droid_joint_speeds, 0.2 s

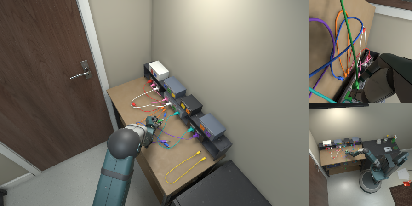R joints 47 46 107 -39 -71, 497 -504 89, 3 -86 -51, 100 4 0, 3, tips 15 34 124, 16 59 126, 7 45 63. Torso joints 619. Base. Camera 6 -141 977, 54 -35 -76, -52 -85 3

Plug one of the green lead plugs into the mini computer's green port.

[-0.02, 0.37, -0.71, 0.31, 0.07, 1.00, 0.003, 0.006, -0.001, 0.002, -0.011, -0.003, 0.000, 0.000, 0.000, 0.000, 0.000, 0.000, 0.00]
